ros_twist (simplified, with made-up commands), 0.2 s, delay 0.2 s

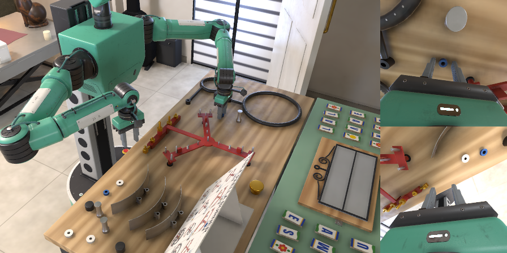R 379 -291 136, 0 -1 -100, -34 -94 1, 42. L 547 206 15, 0 0 -100, 1 -100 0, 42. Base. Camera 1037 -1076 1006, -36 70 -62, 88 48 3

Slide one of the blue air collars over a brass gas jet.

right_twist: {linear: {x: -0.002, y: -0.232, z: -0.014}, angular: {x: 0.00, y: 0.01, z: 0.46}}
right_gripper: {position: 0.042}
left_twist: {linear: {x: 0.000, y: 0.000, z: 0.000}, angular: {x: 0.01, y: 0.00, z: 0.00}}
left_gripper: {position: 0.042}
cmd_vel: {linear: {x: 0.000, y: 0.000}, angular: {z: 0.00}}
